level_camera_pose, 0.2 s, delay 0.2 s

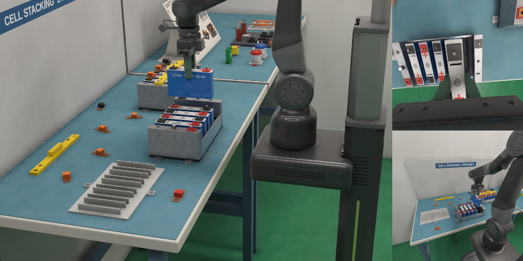R -38 631 1894, 0 100 -1, 29 0 96, 27. Base. Camera 845, -1 40 92, 100 3 0
R491658724500600499529500596027 B500500500

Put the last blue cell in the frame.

R493659730500600500529500596000
